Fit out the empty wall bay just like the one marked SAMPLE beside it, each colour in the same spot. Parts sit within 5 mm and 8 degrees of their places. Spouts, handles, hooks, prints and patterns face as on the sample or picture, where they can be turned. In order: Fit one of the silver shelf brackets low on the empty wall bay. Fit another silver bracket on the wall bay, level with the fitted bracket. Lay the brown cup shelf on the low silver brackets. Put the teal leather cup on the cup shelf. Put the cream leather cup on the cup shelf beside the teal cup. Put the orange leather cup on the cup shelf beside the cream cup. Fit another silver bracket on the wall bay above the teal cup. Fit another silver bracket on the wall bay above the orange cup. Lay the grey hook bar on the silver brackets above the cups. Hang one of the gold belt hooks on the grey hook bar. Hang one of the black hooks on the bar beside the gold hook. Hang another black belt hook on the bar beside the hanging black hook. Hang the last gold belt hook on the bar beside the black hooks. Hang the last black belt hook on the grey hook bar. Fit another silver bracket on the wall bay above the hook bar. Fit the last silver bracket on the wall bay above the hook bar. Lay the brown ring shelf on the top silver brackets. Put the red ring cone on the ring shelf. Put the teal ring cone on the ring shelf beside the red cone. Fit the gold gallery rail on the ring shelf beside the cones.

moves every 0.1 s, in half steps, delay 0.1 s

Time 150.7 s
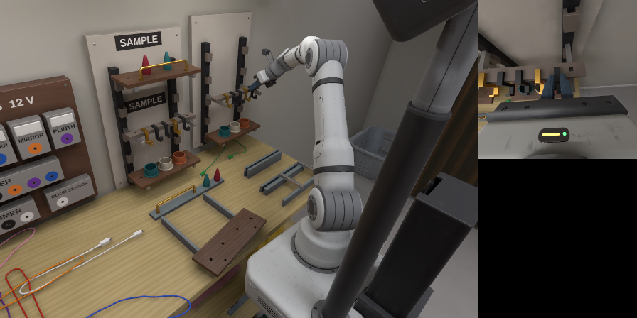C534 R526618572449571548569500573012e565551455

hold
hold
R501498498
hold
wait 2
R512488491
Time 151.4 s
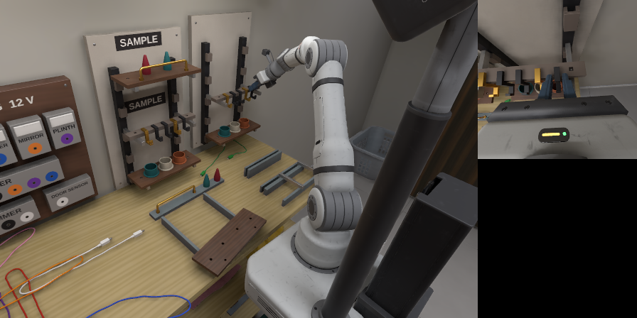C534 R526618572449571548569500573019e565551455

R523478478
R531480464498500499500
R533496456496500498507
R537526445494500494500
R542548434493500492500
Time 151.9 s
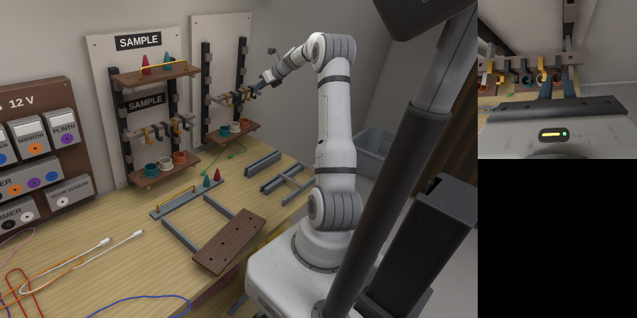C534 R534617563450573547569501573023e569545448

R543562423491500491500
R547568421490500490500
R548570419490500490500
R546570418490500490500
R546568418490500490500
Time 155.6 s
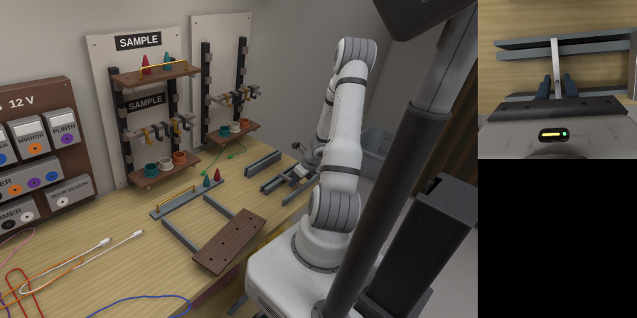C534 R573691495475594524570500572018e583548451

hold
hold
hold
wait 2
R500478500
R500458500
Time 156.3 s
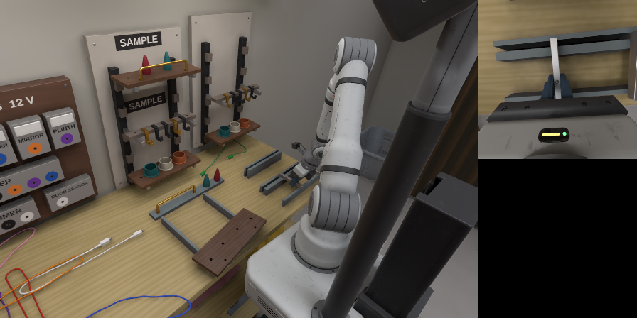C534 R573690495475594524570500572011e583547450

R500442500
R495440502
R480436512
R465432520
R449422527
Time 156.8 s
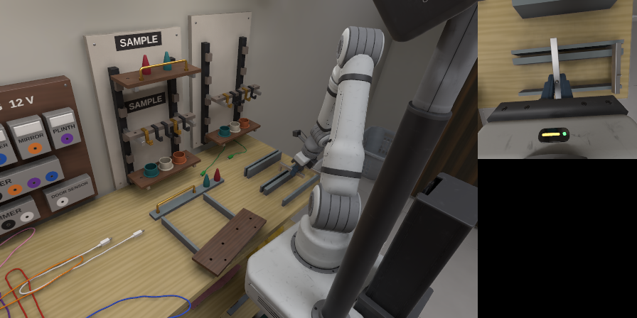C534 R570674496475594524570500572011e578538437

R440414531
R436408534
R435408536
R435406536
R435406536
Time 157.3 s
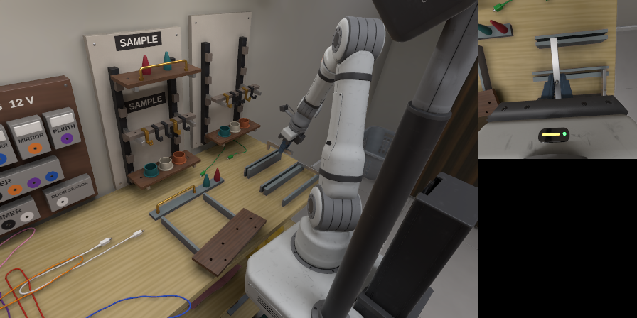C534 R554651505476594524570500572011e571532423

R436406534
R435408536
R435408536
R435408536
R436408534
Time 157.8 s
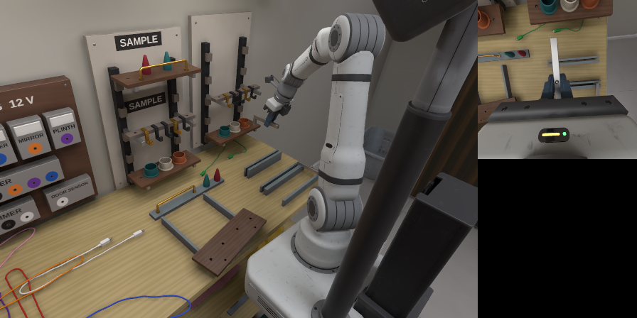C534 R538627514476594524570500572011e567530418

R436408534
R435408536
R435408536
R435408536
R435406536
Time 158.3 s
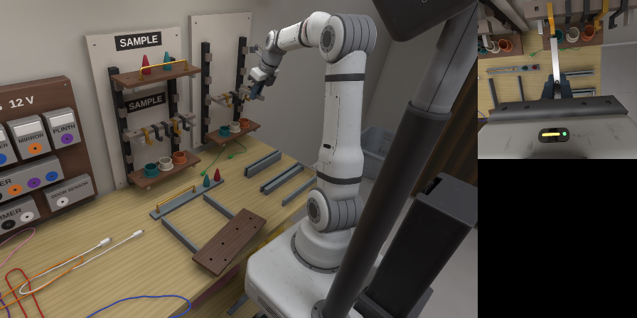C534 R521604522476594524570500571011e562532421

R434408535
R435408533
R436408534
R436408534
R442418532
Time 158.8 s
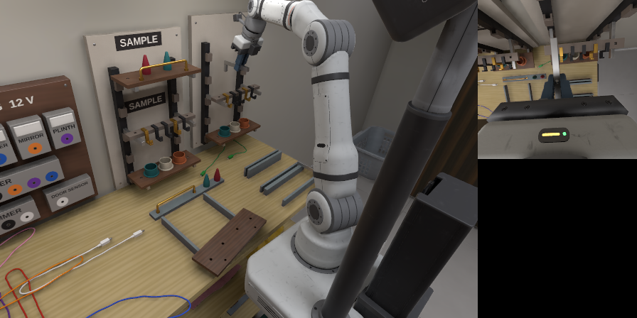C534 R505580531476594524570500571011e554537432

R449432532502498501500
R454452530
R458470532
R461488534
R467496532
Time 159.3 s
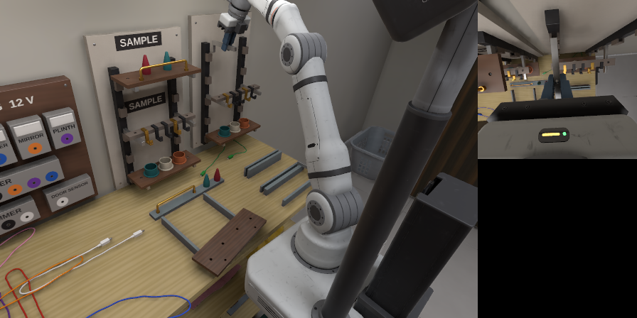C534 R493569539475594524569500572011e545549447

R480500521
hold
hold
hold
R500500500
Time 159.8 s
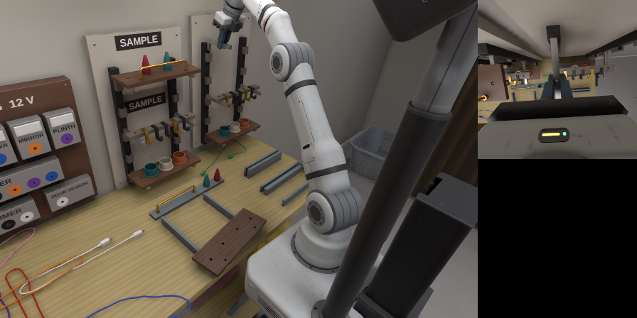C534 R491569541475594524569500572011e542554452

hold
hold
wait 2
R499506502
R496510503
R497514501
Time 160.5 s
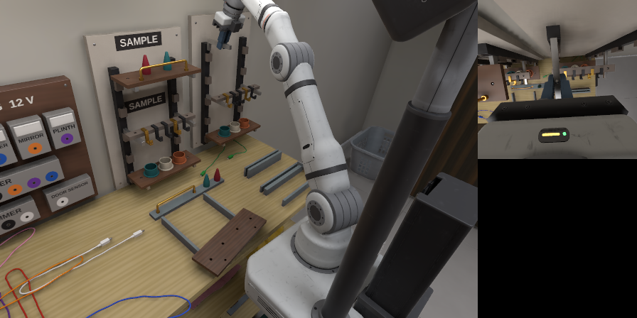C534 R491570541475594524569500572011e542554451

R498514499
R501516498
R501518498
R500524500
R500524500
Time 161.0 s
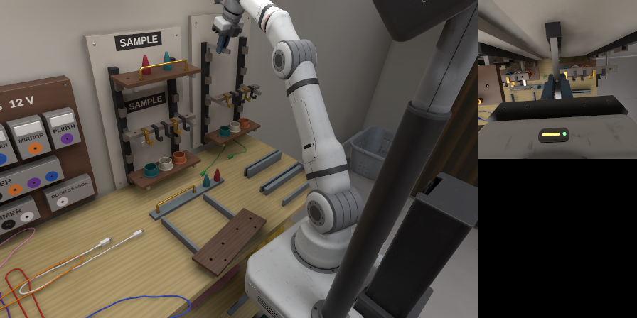C534 R490574542475594524569500572011e543551449

R500522500
R501520498
R501512498
hold
hold
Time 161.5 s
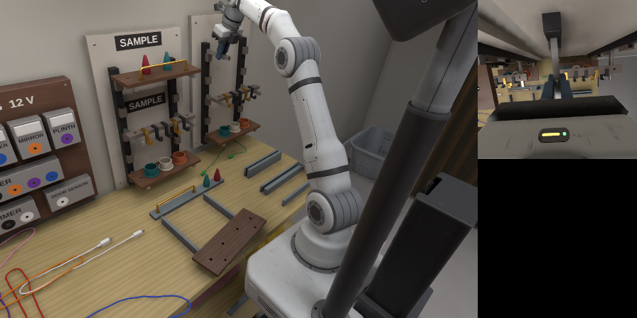C534 R490579542475594524569500572011e544549447

R500500500498500499510
R500500500498500499508
hold
hold
hold
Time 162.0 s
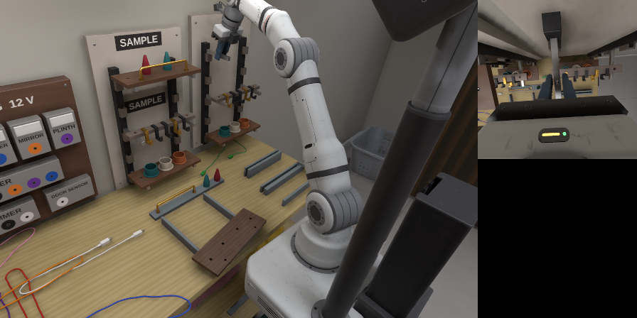C534 R490579542476594523569500572019e544550448

hold
R507482495
R512462491
R517448484
R520452484
R538474480501500503500
